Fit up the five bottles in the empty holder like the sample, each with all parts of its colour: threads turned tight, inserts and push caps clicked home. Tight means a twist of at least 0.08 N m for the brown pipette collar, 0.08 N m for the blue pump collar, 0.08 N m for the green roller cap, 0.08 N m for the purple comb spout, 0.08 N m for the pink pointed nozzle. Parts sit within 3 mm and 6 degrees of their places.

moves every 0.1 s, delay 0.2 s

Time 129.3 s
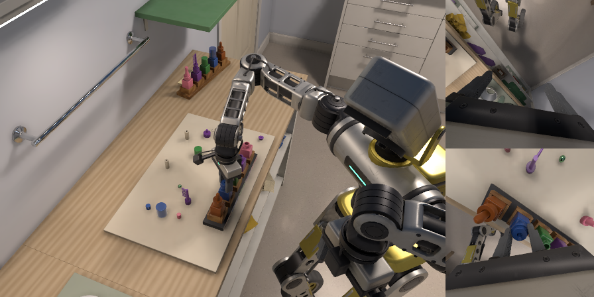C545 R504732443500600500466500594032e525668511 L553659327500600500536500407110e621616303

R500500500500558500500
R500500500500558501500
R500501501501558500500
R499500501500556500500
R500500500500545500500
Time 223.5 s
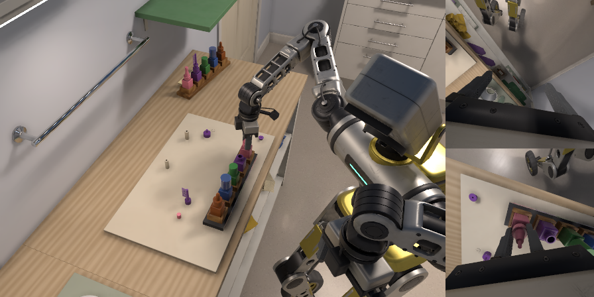C545 R522732490500600500515500401028e575649530 L553659327500600500536500407110e621614303

R500500500500538500500
R500500500500549500500
R500500500500554500500
R500500500500554500500e500503500
R500500500500554500500
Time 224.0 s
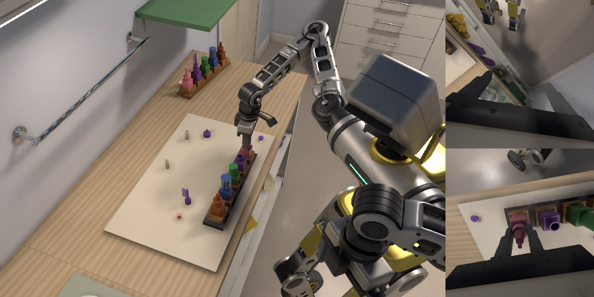C545 R522732490500600500460500408028e575649530 L553659327500600500536500407110e621614303

R500500500500554500500
R500500500500555500500
R500500500500555500500e500502500
R501500500500554500500
R500500500500554500500
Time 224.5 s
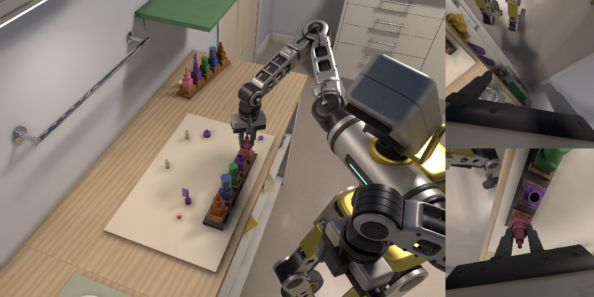C545 R522733490500600500401500488028e575649530 L553659327500600500536500407110e621614303

R500500499500554500500
R500500499500554500500e501502501
R500501500500554500500
R500501500500555500500
R500500499500555500500
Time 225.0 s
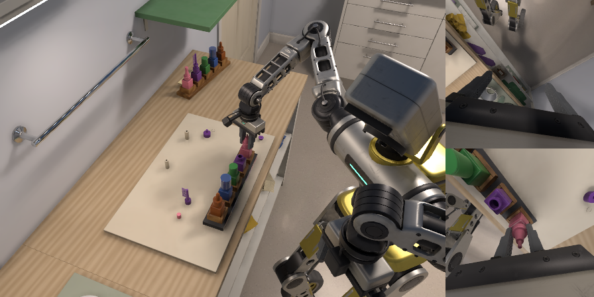C545 R522733490500600500439500580028e575650530 L553659327500600500536500407110e621614303

R500500500500554500500e502501501
R500500500500554500500
R500500500500554500500
R500500499500554500500e501502501
R500500500500555500500
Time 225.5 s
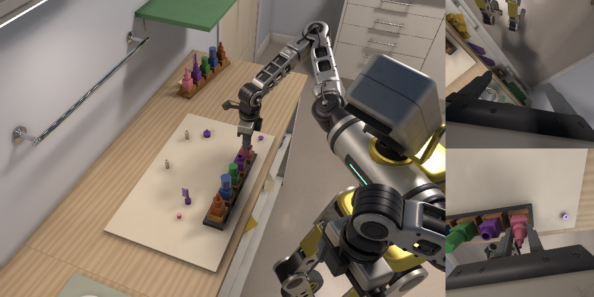C545 R522733490500600500538500592028e575650530 L553659327500600500536500407110e621615303

R500500500500555500500
R500500500500554500500
R500500500500554500500e502501501
R500500500500553500500
R500501500500543500500
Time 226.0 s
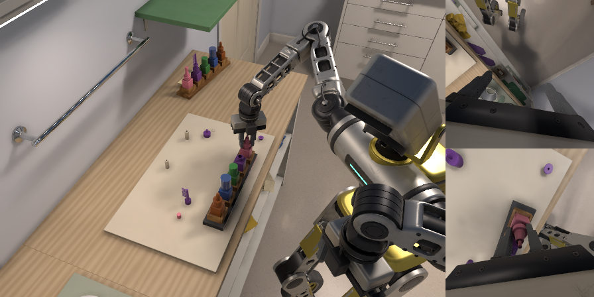C545 R522733490500600500599500513028e575650530 L553659327500600500536500407110e621614303

R500501500500530500510
R500500500500516500500
hold
hold
R500500500500498500500
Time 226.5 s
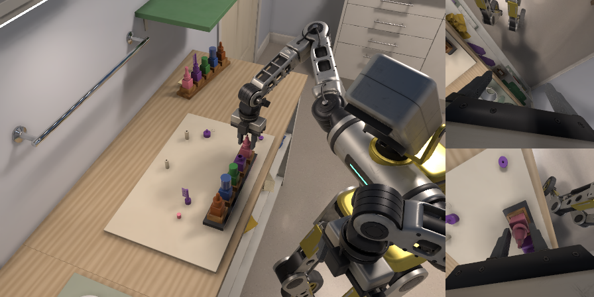C545 R522733490500600500585500447038e575650530 L553659327500600500536500407110e621614303

R500500500500489500500
R500500500500476500500
R500500500500462500500e501503501
R500500500500451500500
R500500500500447500500
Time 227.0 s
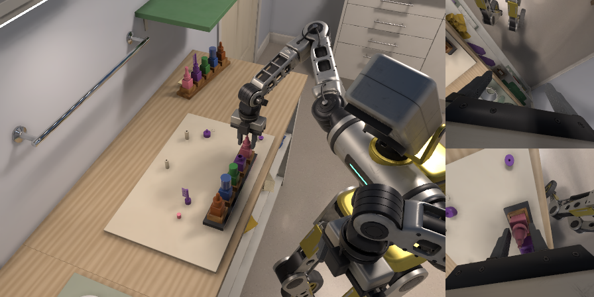C545 R522733490500600500593500463038e575650530 L553659327500600500536500407110e621614303

R500500500500446500500
R500500500500446500500
R500500500500446500500e500501500
R500500500500446500500
R500500499500446500500
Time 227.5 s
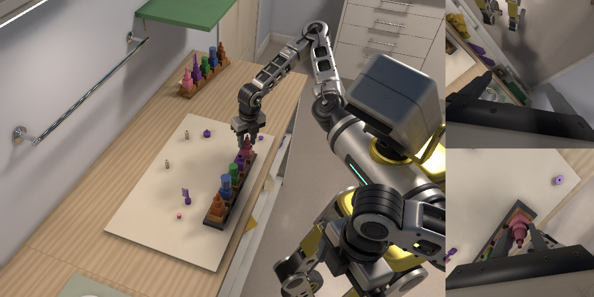C545 R522733490500600500582500558038e575650530 L553659327500600500536500407110e621614303

R500500500500446500500e500501500
R500500500499446500500
R500500500499446500500
R500500500500446500500
R500500500500446500500e500502500
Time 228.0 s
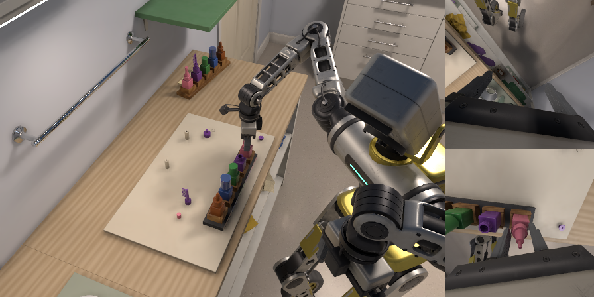C545 R522733490500600500492500600038e575650530 L553659327500600500536500407110e621614303

R500500500500446500500
R500500500500446500500
R500500500500446500500
R500500500500446500500e501502501
R500500500500446500500
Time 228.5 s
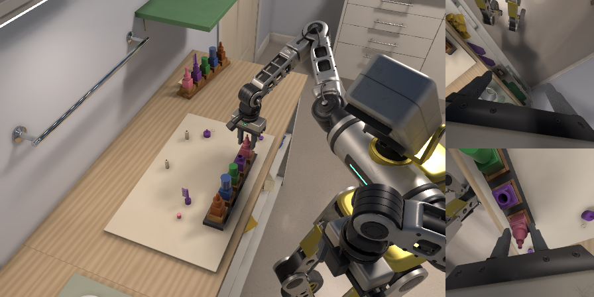C545 R522733490500600500410500544038e575650530 L553659327500600500536500407110e621615303

R500500500500446500500
R500500500500446500500
R500500500500446500500
R500500500500446499500e500502501
R500500500500446499500
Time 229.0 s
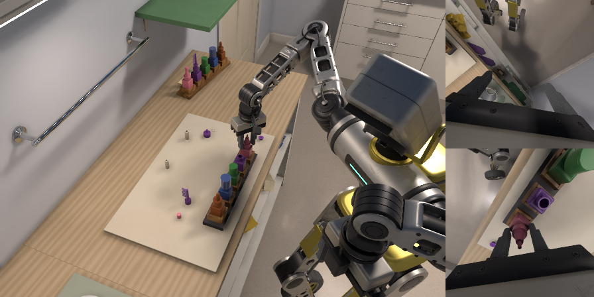C545 R522733490499600500417500445038e575649530 L553659327500600500536500407110e621614303

R500500500500448500500
R500500500500458500500
R500500500500470500483
R500500500500484500500
R500500500500495500500
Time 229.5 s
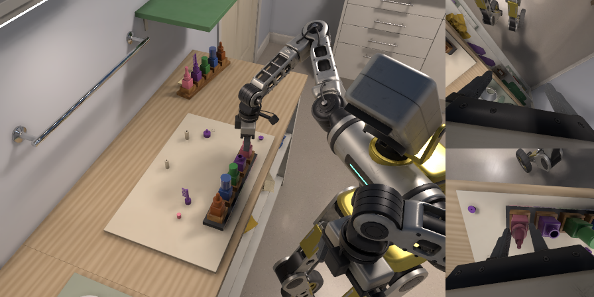C545 R522733490500600500498500400038e575649530 L553659326500600500536500407110e621614303

R500500500500499500500
hold
hold
R500500500500513500500
R500500500500527500500e501503501
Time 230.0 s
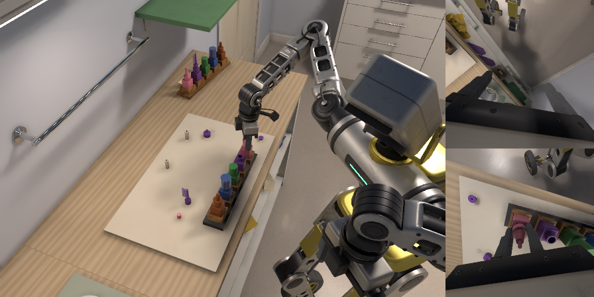C545 R522733490500600500513500401028e575649530 L553659327500600500536500407110e621614303

R500500500500541500500
R500500500500552500500
R500500500500556500500
R500500500500557500500e500503500
R500500500500558500500
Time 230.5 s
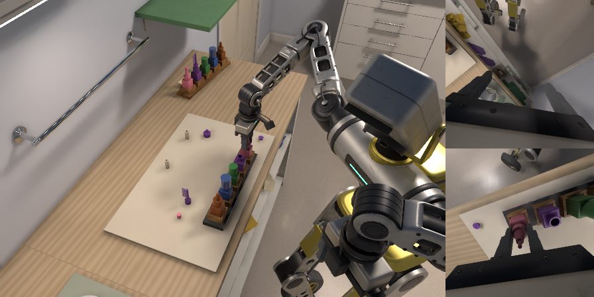C545 R522733490500600500445500416028e575649530 L553659327500600500536500407110e621614303

R500500500500558500500
R500500500500558500500
R501500500500558500500e501501500
R501500500500558500500
R501500500500558500500
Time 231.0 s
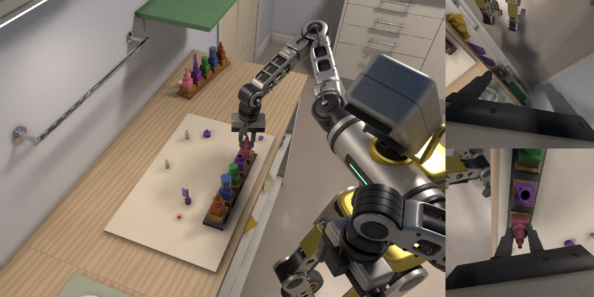C545 R522733490500600500401500512028e575649530 L553659327500600500536500407110e621614303

R500500500500558500500e501503501
R500501500500558499500
R500501500500558499500
R501500499500558500500
R501500499500557500500
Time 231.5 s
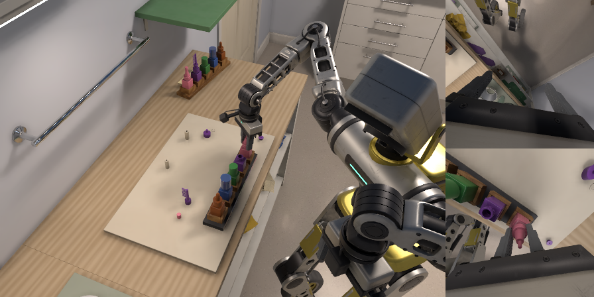C545 R522733490500600500467500594028e575650530 L553659327500600500536500407110e621614303

R500500500500557500500e501503501
R500500500500558500500
R500500500500556500500
R500500499500546500500
R500500499500534500500
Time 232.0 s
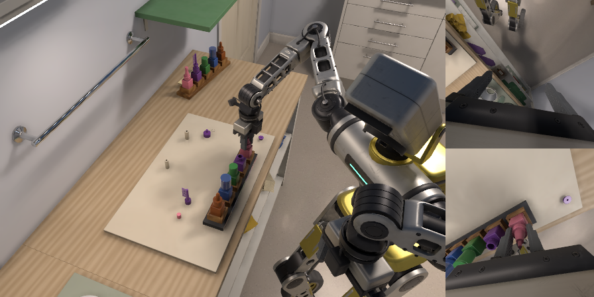C545 R522733490500600500569500573028e575650530 L553659327500600500536500407110e621614303

R500500500500527500500
R500500500500524500500e501503501
R500500500500523500500
R500500500500523500500
R500500500500521500500
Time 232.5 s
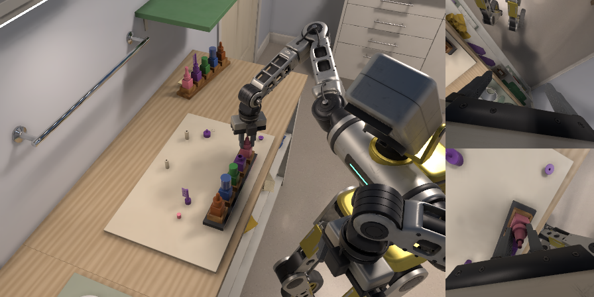C545 R522734490500600500598500521028e575650530 L553659327500600500536500407110e621614303

R500500500500518500500
R500500500500511500500
hold
hold
R500500500500500500514
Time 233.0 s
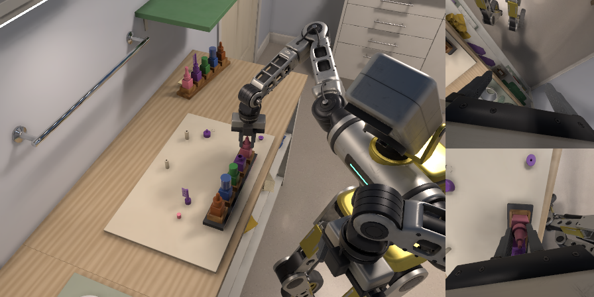C545 R522734490500600500600500491028e575650530 L553659327500600500536500407110e621614303

hold
hold
hold
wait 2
R500490500
R500478500
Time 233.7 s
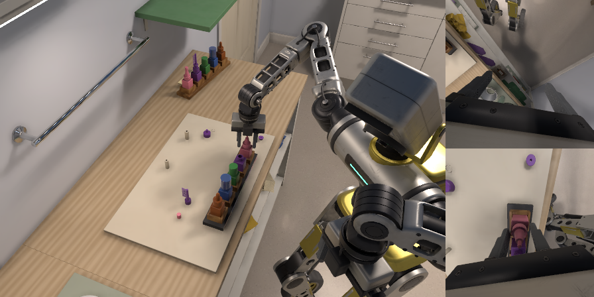C545 R522734490500600500600500491042e575650530 L553659327500600500536500407110e621614303

R500469500
R498465498500500500488e510501500
R490470489
R479480477
R470494468
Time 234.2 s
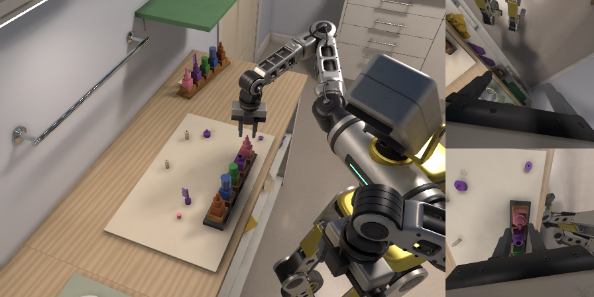C545 R521719489499600500600501491030e580649530 L553659326500600500536500407110e621614303

R466505462
R465510460500499500500
R465512460
R465512461
R465511461
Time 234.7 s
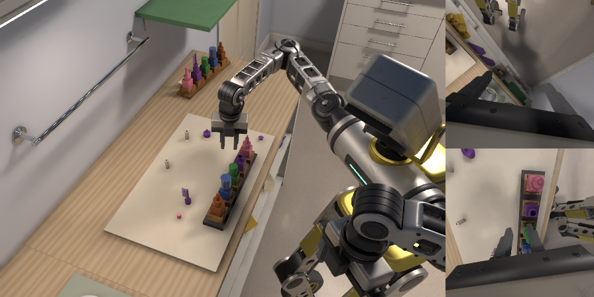C545 R504719470500600500600500492030e552663528 L553659327500600500536500407110e621615303

R465511460500499501500e456529465
R465512460e460523461
R465511460e465519460
R465512461500499500500e469515459
R466516462
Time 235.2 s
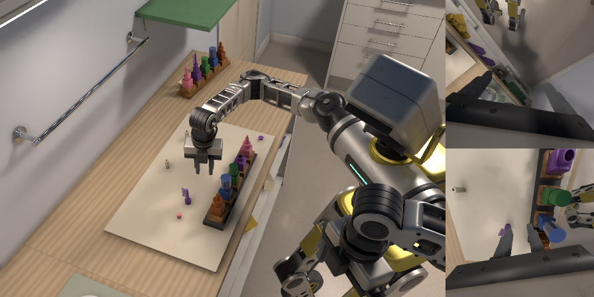C545 R485725448500600500600500492030e525682510 L553659327500600500536500407110e621614303

R468522465500499501500
R474530472
R481535479
R489532489
R495524496
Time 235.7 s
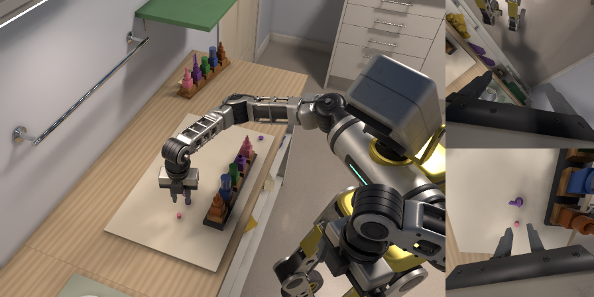C545 R469738429501600501600499493030e512690487 L553659326500600500536500407110e621615303

R498513500
hold
hold
R500500500
hold
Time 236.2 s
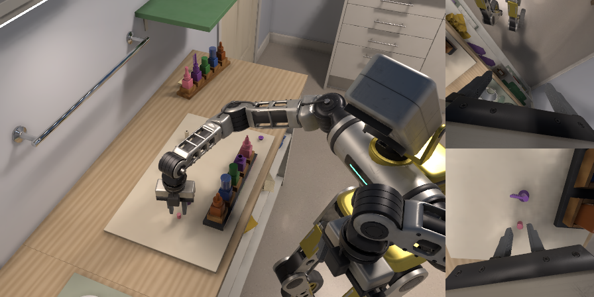C545 R467746427500600500600500494030e512694483 L553659327500600500536500407110e621615303

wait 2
R500506500
R500512500
R500514500500499500500
R500511500
R500506500
hold
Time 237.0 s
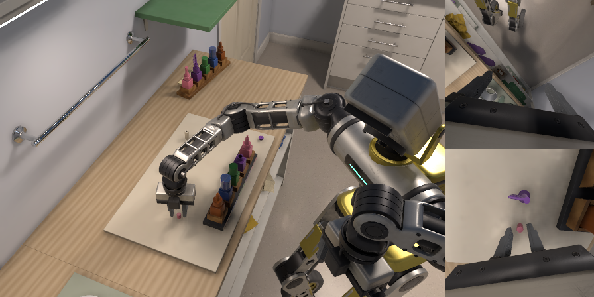C545 R467750427500600500600500494030e512695483 L553659327500600500536500407110e621615303

hold
R500500500500500500470
hold
hold
hold
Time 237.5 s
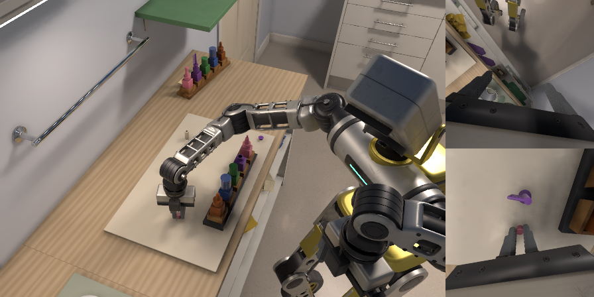C545 R467752427500600500600500494012e512696483 L553659327500600500536500407110e621615303

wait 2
R501489501
R502476503
R507463508
R513455514
R520455523
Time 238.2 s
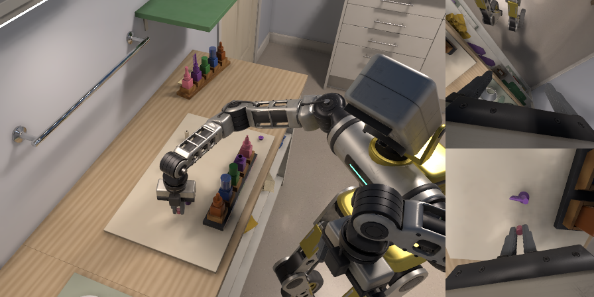C545 R467745428500600500600500494013e512694484 L553659326500600500536500407110e621615303

R528461531
R533470537500499499500
R537479541
R539486543
R539490544
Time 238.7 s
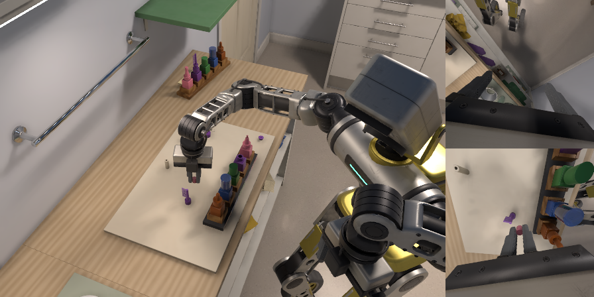C545 R481724444499600500600501495013e518685501 L553659327500600500536500407110e621615303

R539492545500499499500
R540493545
R540493544
R540493544
R539494543e567458511
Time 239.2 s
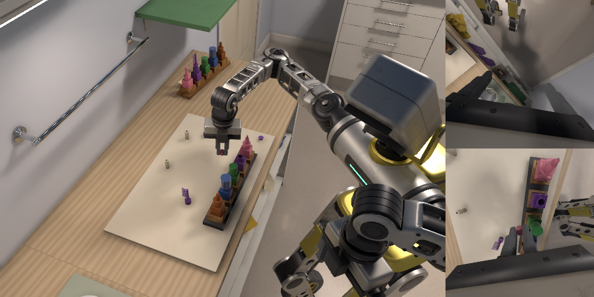C545 R503718469499600500600501496013e543670524 L553659327500600500536500407110e621615303

R536496539e563468503
R527501530e549479499
R517505520
R508504510500499500500
R502502503
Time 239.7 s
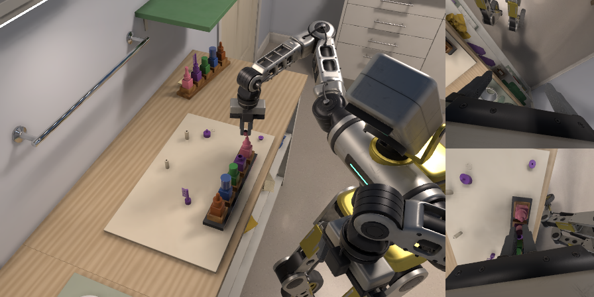C545 R521717489500600500600500496013e577650530 L553659327500600500536500407110e621614303

hold
hold
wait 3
R500501500
R500503500
R500505501
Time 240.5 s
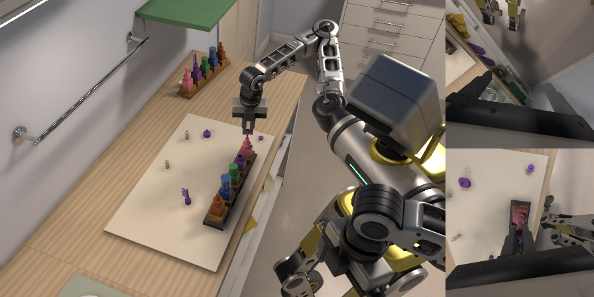C545 R522718490499600500600501497013e581648530 L553659327500600500536500407110e621614303

R500505500
R500505500
R500505500
R500505500
R500505500
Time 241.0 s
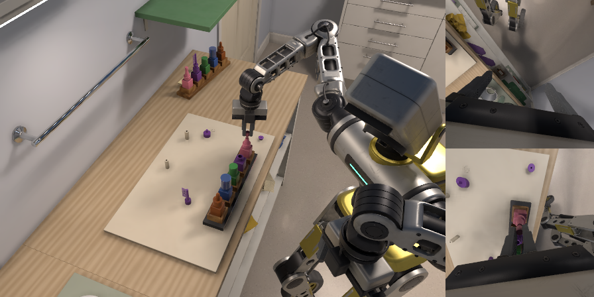C545 R522720490500600500600500497013e580648530 L553659327500600500536500407110e621614303

R500505500
R500505500
R500505500
R500507500
R500507501
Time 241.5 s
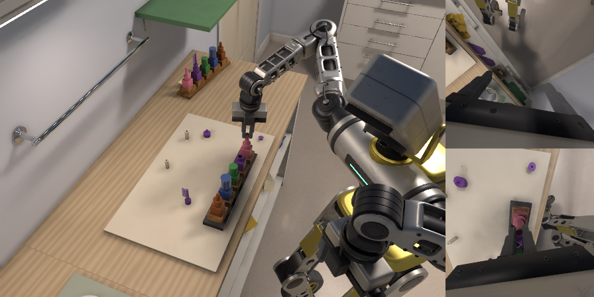C545 R522722490499600500600501497013e580648530 L553659326500600500536500407110e621614303

hold
hold
R500504501500500499500
R500501501500500499514
R500500500
hold
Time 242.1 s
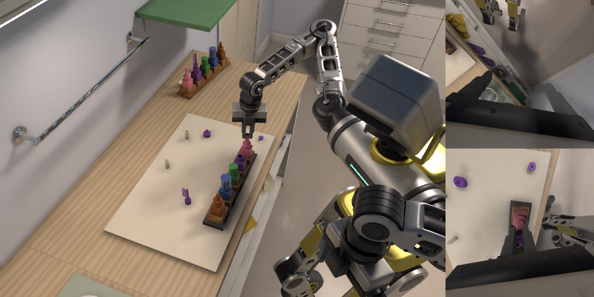C545 R522723490499600500600501497013e579648530 L554659326500600500536500407110e621614303

hold
hold
hold
R500492500
R501484502500500500510
R505483509
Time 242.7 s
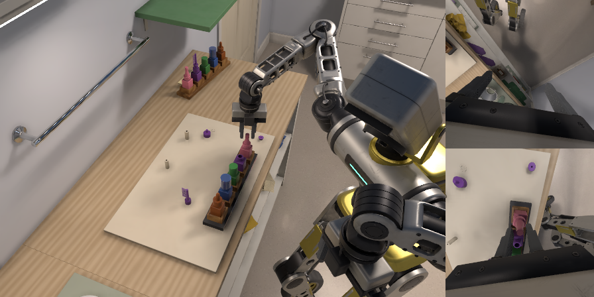C545 R522723490500600500600500497027e579648530 L553659327500600500536500407110e621614303

R510489518
R515509527e528496495
R519531534
R520541536500499500500
R520542536
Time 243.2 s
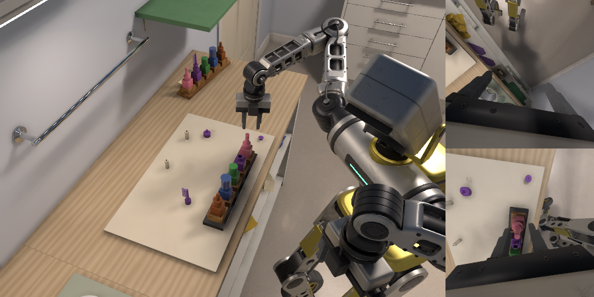C545 R526718498500600500600500497037e589646528 L553659326500600500536500407110e621614303

R519542534500499500500e507503499
R517540530e502506501
R512532521e499508503
R507522512e496506503
R503511505
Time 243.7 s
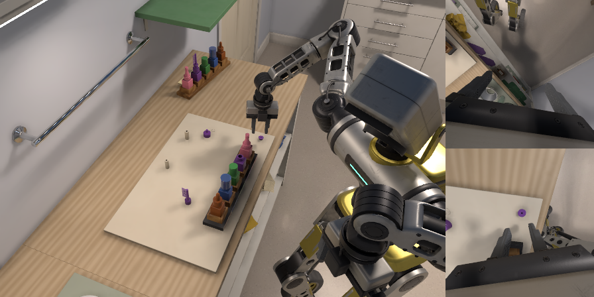C545 R536742517500600499600500499037e595646527 L553659327500600500536500407110e621615303

R501503502
hold
hold
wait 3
R500505500
R500509499
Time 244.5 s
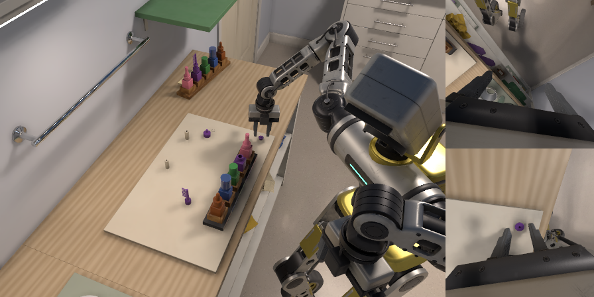C545 R538748520500600500600500499037e594648528 L553659327500600500536500407110e621614303

R499509499
R500508500
hold
hold
hold
